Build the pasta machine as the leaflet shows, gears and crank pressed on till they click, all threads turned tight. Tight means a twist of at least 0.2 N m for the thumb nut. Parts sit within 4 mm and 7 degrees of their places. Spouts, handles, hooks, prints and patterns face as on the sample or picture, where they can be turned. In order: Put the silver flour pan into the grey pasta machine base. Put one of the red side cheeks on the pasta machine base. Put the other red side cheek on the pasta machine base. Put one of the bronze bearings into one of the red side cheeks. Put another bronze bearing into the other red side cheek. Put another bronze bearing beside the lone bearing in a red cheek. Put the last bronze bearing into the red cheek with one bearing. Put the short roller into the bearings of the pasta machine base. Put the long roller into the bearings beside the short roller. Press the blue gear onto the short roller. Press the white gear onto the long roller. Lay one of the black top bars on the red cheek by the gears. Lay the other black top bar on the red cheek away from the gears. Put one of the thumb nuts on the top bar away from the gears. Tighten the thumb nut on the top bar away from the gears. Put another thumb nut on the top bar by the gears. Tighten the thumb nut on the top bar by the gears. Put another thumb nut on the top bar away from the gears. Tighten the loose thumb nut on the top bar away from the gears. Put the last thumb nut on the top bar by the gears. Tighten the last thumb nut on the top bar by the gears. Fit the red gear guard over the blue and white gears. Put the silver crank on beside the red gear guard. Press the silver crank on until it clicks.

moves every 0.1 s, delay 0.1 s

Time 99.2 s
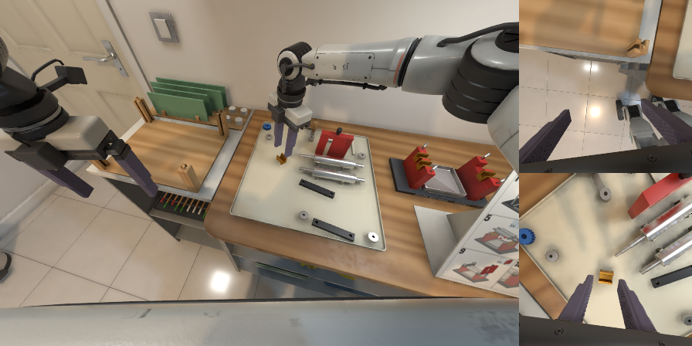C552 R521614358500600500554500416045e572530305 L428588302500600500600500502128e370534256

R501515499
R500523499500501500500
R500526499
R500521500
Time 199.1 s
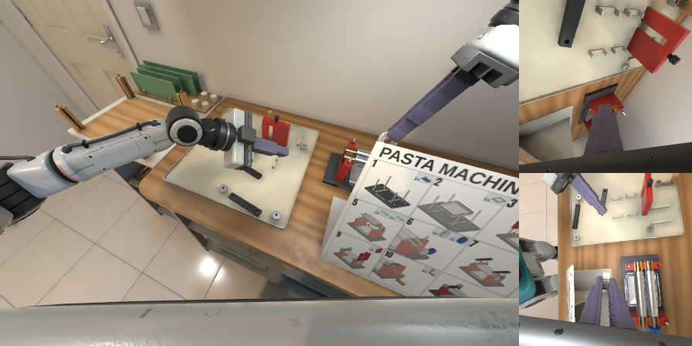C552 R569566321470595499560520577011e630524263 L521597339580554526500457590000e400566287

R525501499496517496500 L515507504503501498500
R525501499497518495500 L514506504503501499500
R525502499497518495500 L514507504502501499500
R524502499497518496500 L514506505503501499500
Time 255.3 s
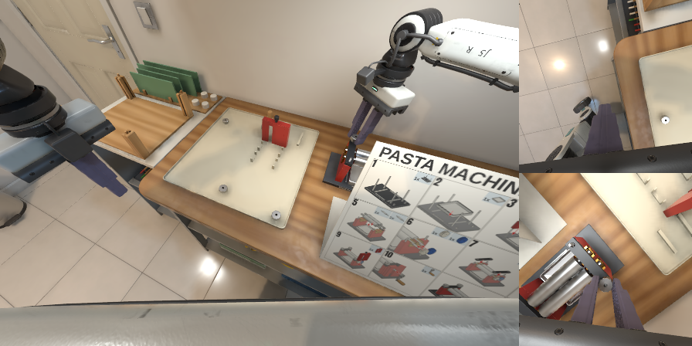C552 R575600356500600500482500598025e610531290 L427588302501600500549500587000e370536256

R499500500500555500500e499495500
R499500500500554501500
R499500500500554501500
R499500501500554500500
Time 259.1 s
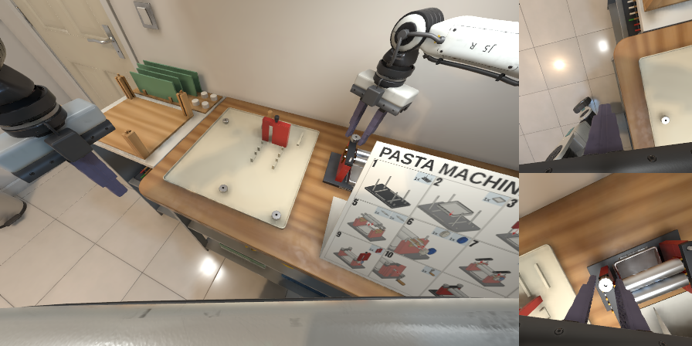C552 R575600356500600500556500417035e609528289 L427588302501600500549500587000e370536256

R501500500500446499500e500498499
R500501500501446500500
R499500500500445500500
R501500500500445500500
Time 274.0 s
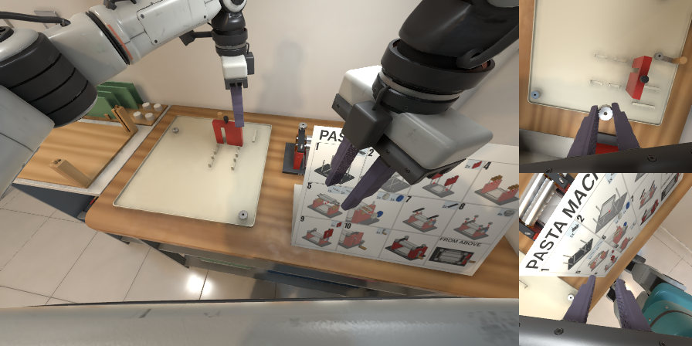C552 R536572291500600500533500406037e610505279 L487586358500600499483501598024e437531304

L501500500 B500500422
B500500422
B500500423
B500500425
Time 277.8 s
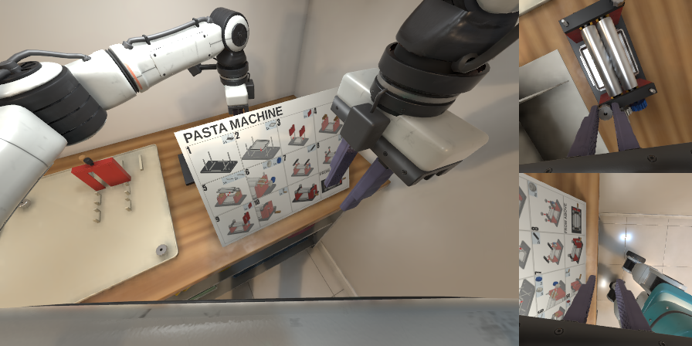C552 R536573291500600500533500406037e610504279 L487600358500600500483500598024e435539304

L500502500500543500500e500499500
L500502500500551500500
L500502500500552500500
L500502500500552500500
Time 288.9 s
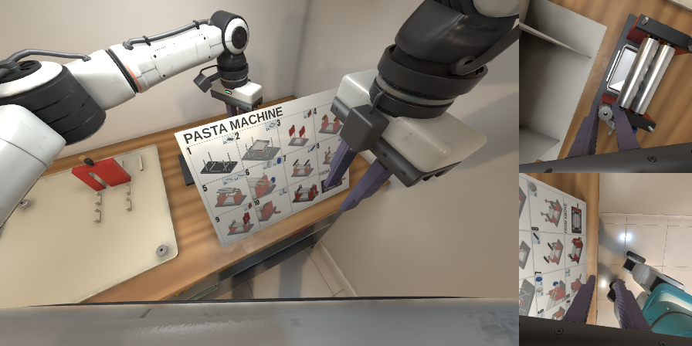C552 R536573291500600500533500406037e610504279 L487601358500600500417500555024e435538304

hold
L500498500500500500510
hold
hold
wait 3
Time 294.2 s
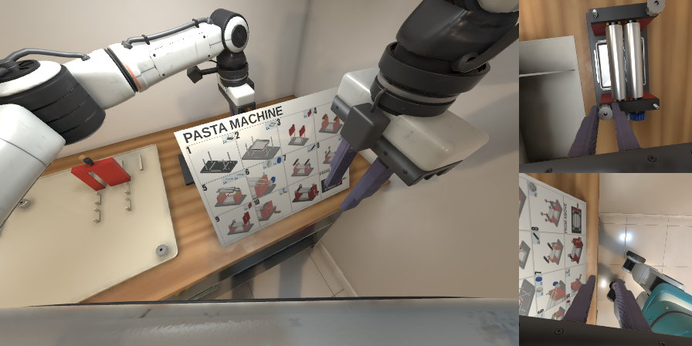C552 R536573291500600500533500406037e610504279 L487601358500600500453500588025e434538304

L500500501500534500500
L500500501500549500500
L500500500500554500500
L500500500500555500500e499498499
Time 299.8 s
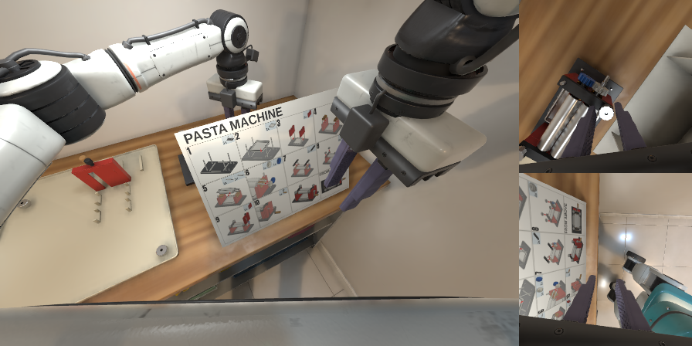C552 R536573291500600500533500406037e610504279 L487601359500600500596500472035e435538304

Re500500499 L500500500500449500500e499499500
L500500500500449499500
L500499500500448499500
L500500500500452500500
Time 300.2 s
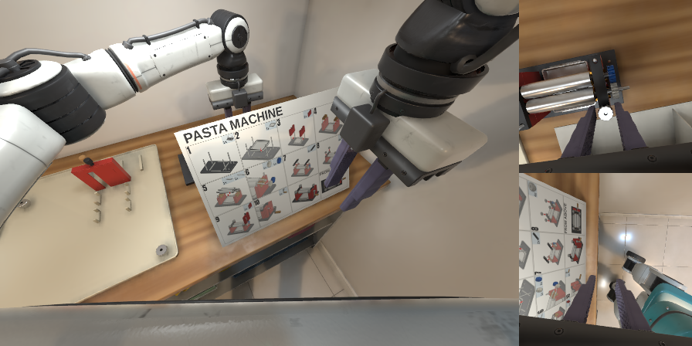C552 R536573291500600500533500406037e610504279 L487601358500600500588500547035e434538304

L500500500500470500500
hold
hold
hold
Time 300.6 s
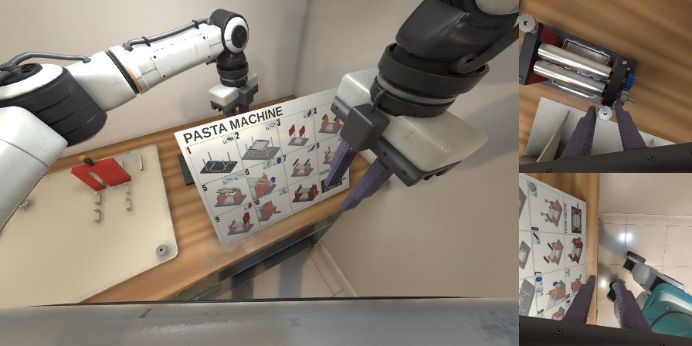C552 R536573291500600500533500406037e610504279 L487601358500600500558499582035e434539304

L500500500500500500466
hold
hold
hold
hold
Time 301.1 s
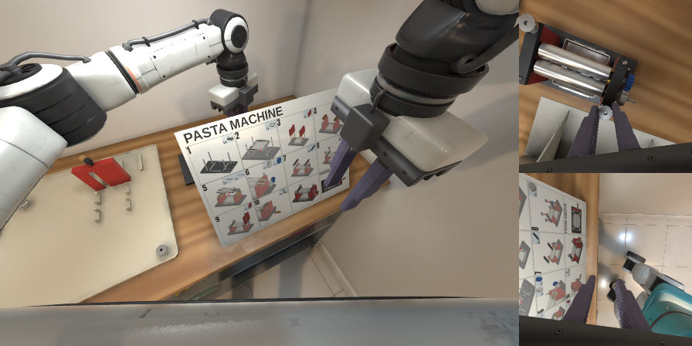C552 R536573291500600500533500406037e610504279 L487601358500600500558499582025e434539304

hold
L500500500500513500500e501496500
L500500500500535500500
L500500500500549501500
L500500500500553501500
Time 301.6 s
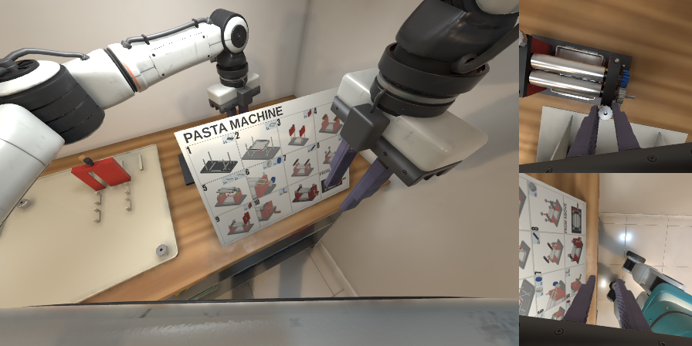C552 R536573291500600500533500406037e610504279 L487601358500600500576499565024e434538304

L500500500500554500500e499498499
L500500500500555500500
L499500500500555501500
L499500500500554501500
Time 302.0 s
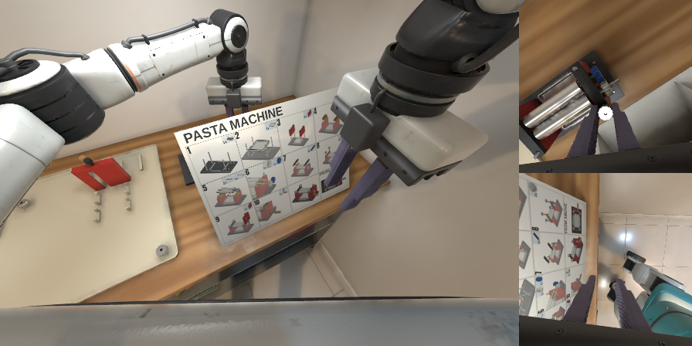C552 R536573291500600500533500406037e610504279 L487601358500600500600500500024e434538304

L499500500501554501500e499498500
L499500500501555500500
L499500500500555501500
L499500500500555501500
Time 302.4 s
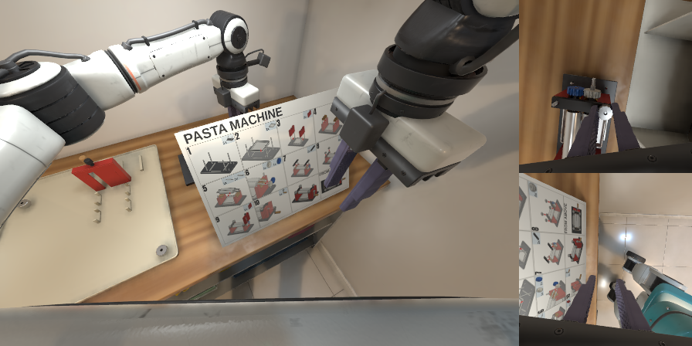C552 R536573291500600500533500406037e610504279 L487601358501600500559500420024e434539304

L500500500500543500500e500497499
L500500501501522500500
hold
hold
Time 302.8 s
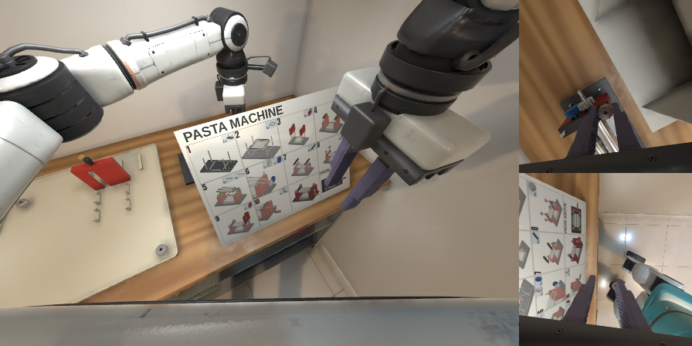C552 R536572291500600500533500406037e610504279 L487600358500600500506500400025e435537304

hold
L500500500500512500500
L500500500500522500500
L500500500500516500500
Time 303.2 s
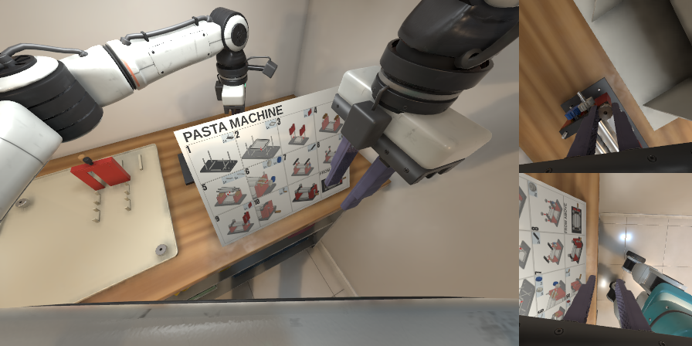C552 R536572291500600500533500406037e610504279 L487600358500600500498500400025e434537304

L500500500500506500500
hold
hold
L500500500500500500512
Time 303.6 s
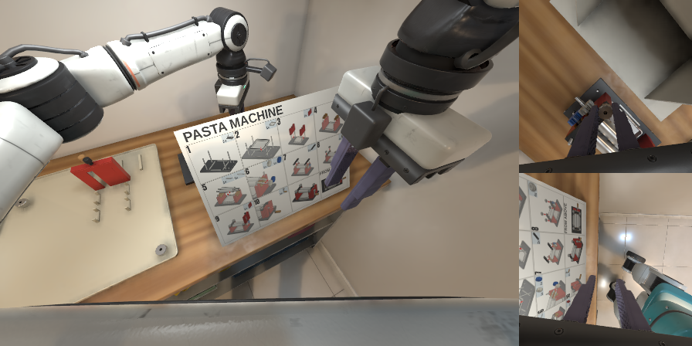C552 R536572291500600500533500406037e610504279 L487600358500600500484500401024e434537304

hold
hold
hold
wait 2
L500491500
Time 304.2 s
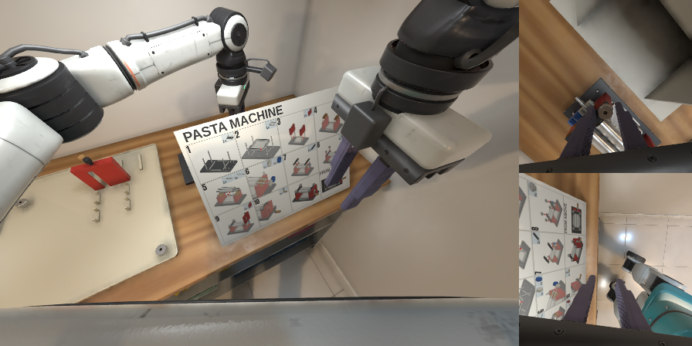C552 R536572291500600500533500406037e610504279 L487600358500600500484500401037e434537304

L499483500500499500505
L491478498500495500500
L482479494500489500500
L474486493500485500500
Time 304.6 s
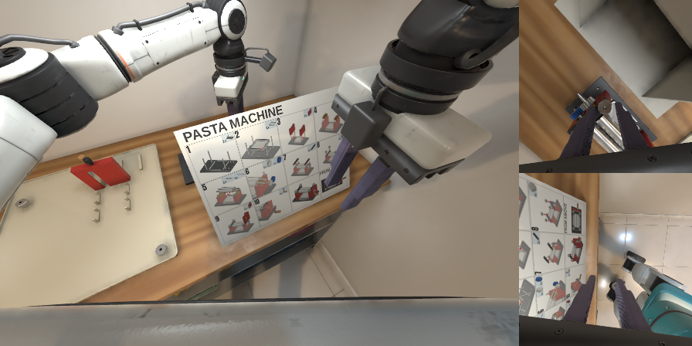C552 R536572291500600500533500406037e610504279 L486595358500600500485500401037e433535304

L470497491500483500500
L470501491499481500500e469499492
L470501491499481500500
L469501491500482500500
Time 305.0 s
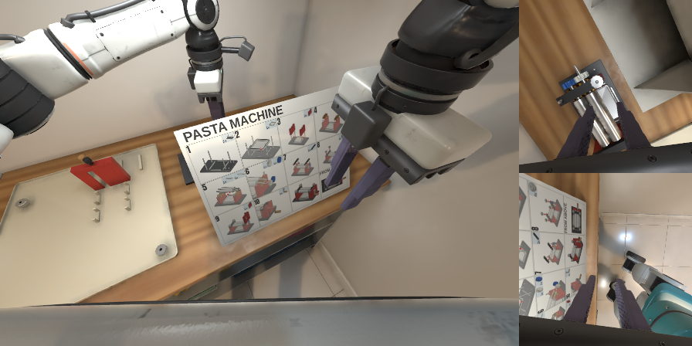C552 R536572291500600500533500406037e610504279 L473591354500600501513501401042e420533301

L469501491500482500500
L469501491499481500500
L470501491499481500500
L470501491499482500500
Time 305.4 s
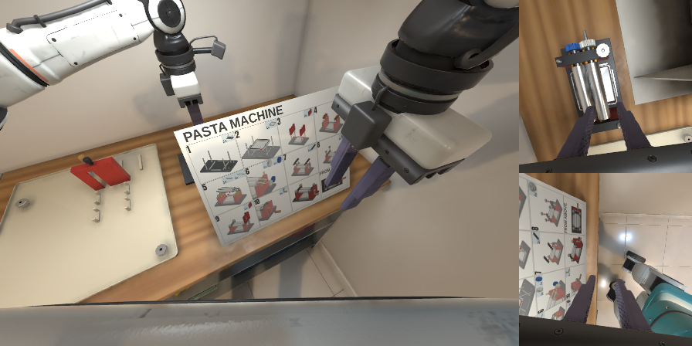C552 R536572291500600500533500406037e610504279 L459591350500600501540501408042e407534296

L469501492499482500500
L469501492500481500500e477498485
L470501491500481500500
L470501491500482500500
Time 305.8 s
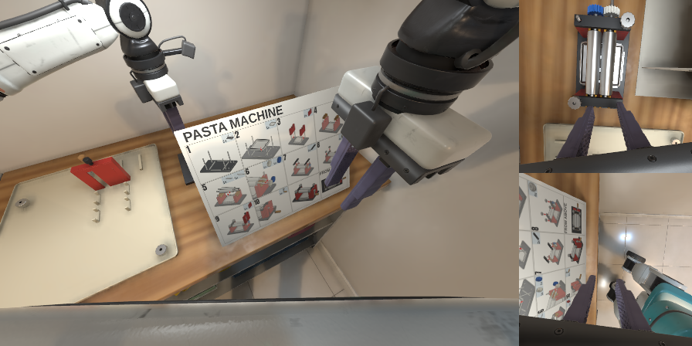C552 R536572291500600500533500406037e610504279 L446592347500600501565500424042e397535290

L469502491499482500500
L469501491499482500500
L470501491500482500500
L470501491500481500500
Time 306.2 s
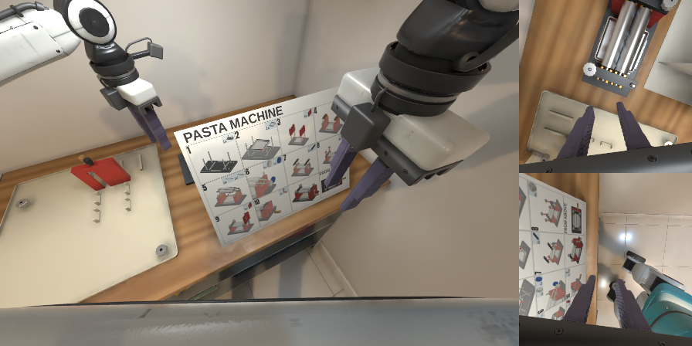C552 R536572291500600500533500406037e610504279 L434592343500600500581500442042e387536283

L469500491499481500500
L469501492499482500500
L470501492500482500500
L470501491500482501500e487498482
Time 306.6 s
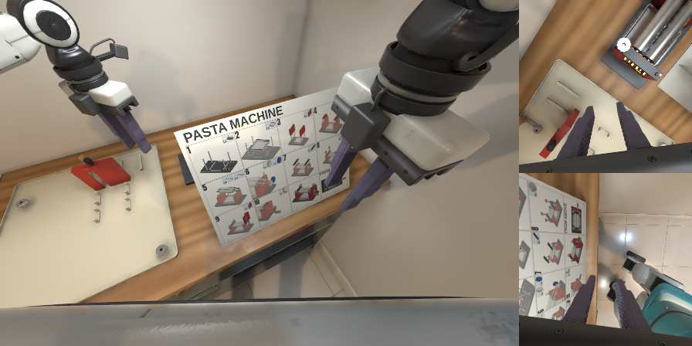C552 R536572291500600500533500406037e610504279 L419593339501600500596499471042e380537275

L471501491500483501500e489497484
L483501495500489500500
L495500499
hold
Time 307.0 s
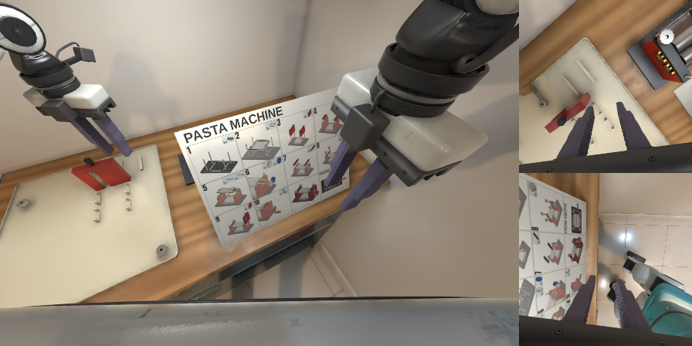C552 R536573291500600500533500406037e610504279 L408594336500600501600500493042e375537268

L500500500
L498500499500499500500
L487500496500492500500
L475501493500485500500
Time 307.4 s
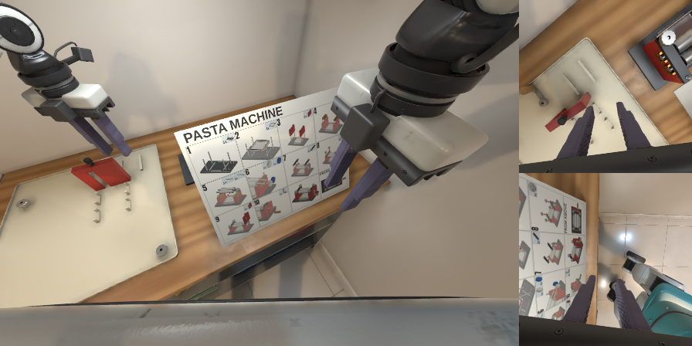C552 R536573291500600500533500406037e610504279 L407593335500600501600500495042e375537268

L469501491500482500500
L469501491499482500500
L469501491499482500500
L469501492500481500500
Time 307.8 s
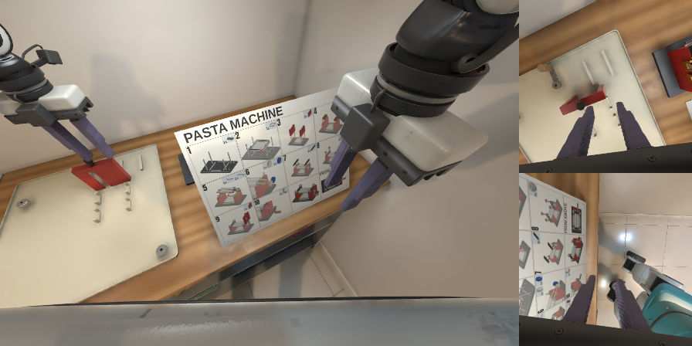C552 R536573291500600500533500406037e610504279 L395594332500600500598500520042e372537261

L469501491500481500500
L470501491500481500500
L470501491500482501500
L469501492500482501500
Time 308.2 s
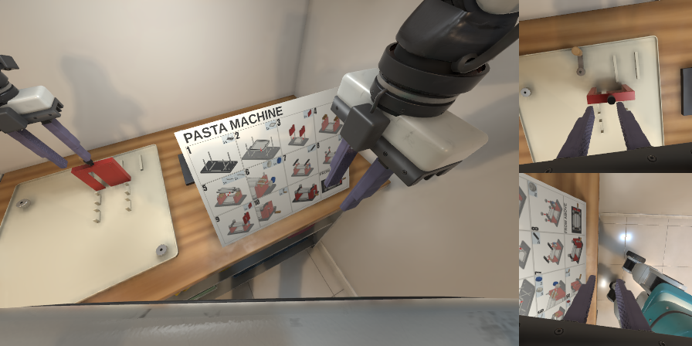C552 R536573291500600500533500406037e610504279 L381594328501600500588499547042e369538254

L470501492500481500500
L470501491500481500500
L469501491500482500500
L469501491500482500500
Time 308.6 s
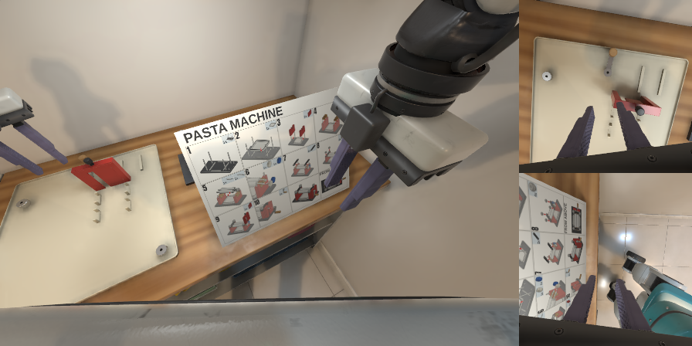C552 R536573291500600500533500406037e610504279 L368595324501600500571499571042e367538250

L470501491500481500500
L470501491500481501500
L469501492500482501500
L469501492500482500500
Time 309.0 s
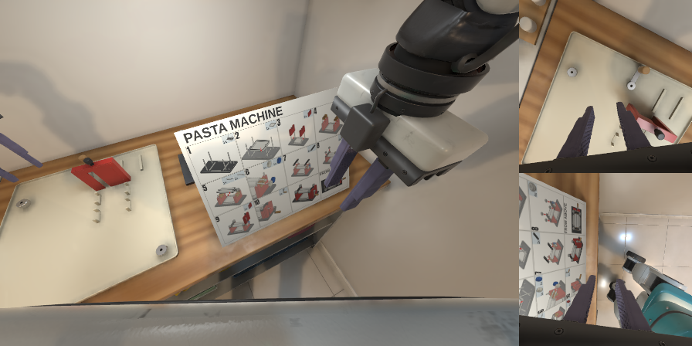C552 R536573291500600500533500406037e610504279 L354595320501600500548499588042e366539246

L469501491500482500500e500497500
L470502491500482500500e501496501
L470506492500481501500
L471513492500482501500
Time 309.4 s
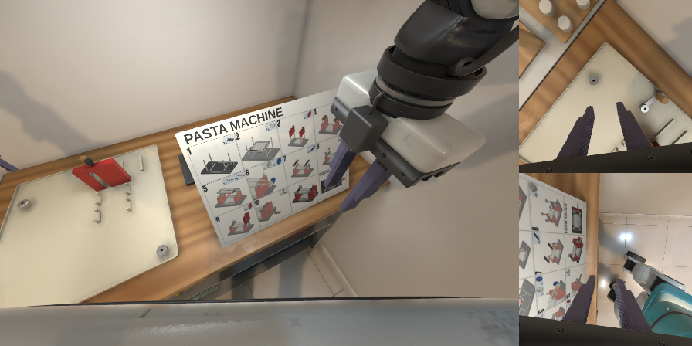C552 R536573291500600500533500406037e610504279 L342596317501600500525500597042e366538246

L477528494500486500500
L485539496500491500500
L492535498500496501500
L497523499500499501500
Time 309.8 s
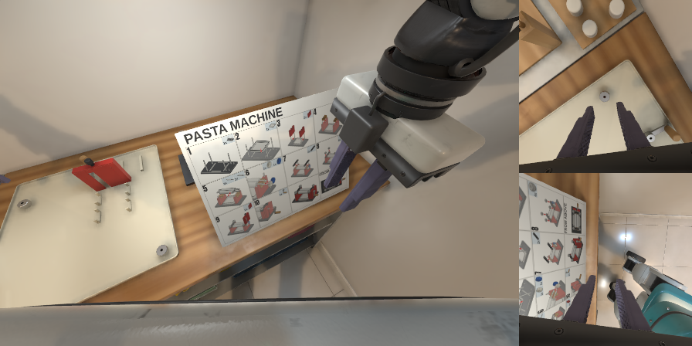C552 R536573291500600500533500406037e610504279 L331608313501600500500500600042e367541248

L500511500
hold
hold
hold
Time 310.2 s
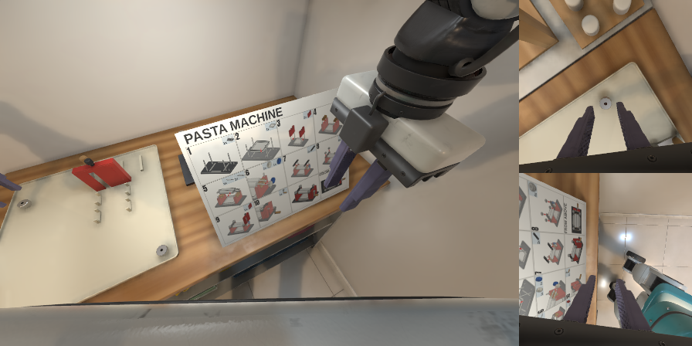C552 R536573291500600500533500406037e610504279 L330614313500600500499500600042e367542248

L499507500
L499514500
L499521500
L499524500
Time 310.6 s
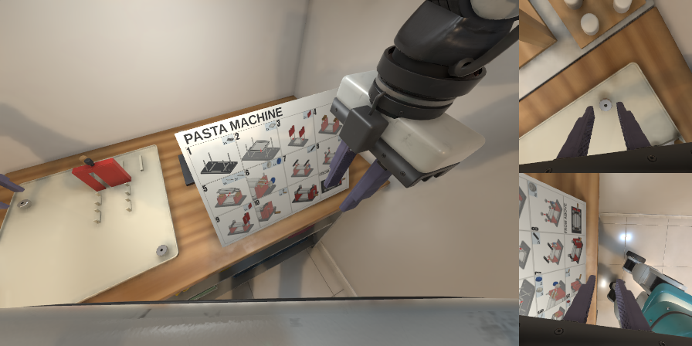C552 R536573291500600500533500406037e610504279 L330617313500600500499500600042e367543248

L500520500
L501513500
L500506500
hold
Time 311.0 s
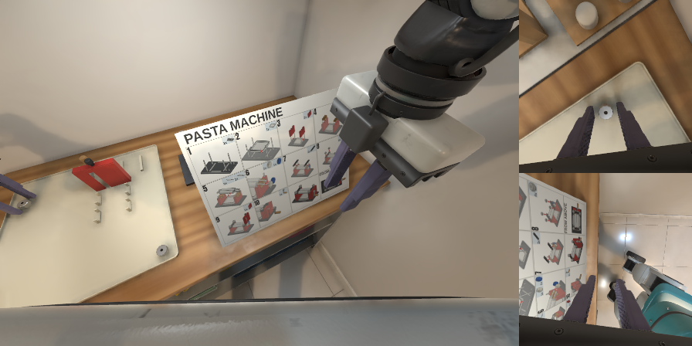C552 R536573291500600500533500406037e610504279 L330625313500600500499500600042e367546249

hold
L500500500500500500460
hold
hold
hold
